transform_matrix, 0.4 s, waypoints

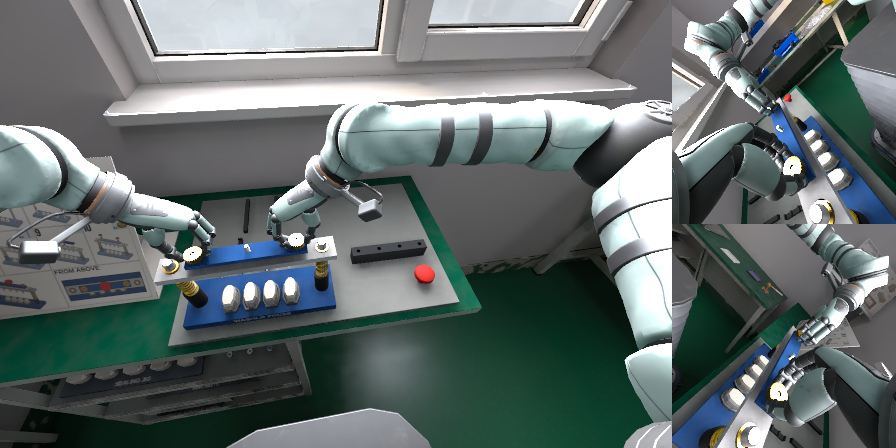R 421 2 203, 0 0 -100, 3 100 0, 18, tips 13 24 104, 20 53 105, 6 55 105. L 421 166 203, 0 0 -100, -16 99 0, 21, tips 18 -21 105, 19 -57 106, 5 -53 105. Base. Head -9 41. Camera 150 -13 551, 64 -12 -76, -16 -99 2
right matrix: -0.999 0.033 -0.001 0.421 0.033 0.999 0.004 0.002 0.001 0.003 -1.000 0.203; gripper: 0.018; thumb: 0.013 0.024 0.104; index: 0.020 0.053 0.105; middle: 0.006 0.055 0.105
left matrix: -0.987 -0.161 -0.002 0.421 -0.161 0.987 -0.002 0.166 0.002 -0.001 -1.000 0.203; gripper: 0.021; thumb: 0.018 -0.021 0.105; index: 0.019 -0.057 0.106; middle: 0.005 -0.053 0.105
base: 0.000 0.000 0.000
head: -0.161 0.715

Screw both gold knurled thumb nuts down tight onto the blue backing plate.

right matrix: -0.999 0.032 -0.001 0.422 0.032 0.999 0.003 0.002 0.001 0.003 -1.000 0.203; gripper: 0.003; thumb: 0.012 0.035 0.101; index: 0.019 0.048 0.103; middle: 0.005 0.050 0.104
left matrix: -0.738 -0.675 -0.005 0.417 -0.675 0.738 0.003 0.166 0.002 0.006 -1.000 0.203; gripper: 0.033; thumb: 0.015 -0.016 0.105; index: 0.019 -0.061 0.106; middle: 0.005 -0.063 0.105
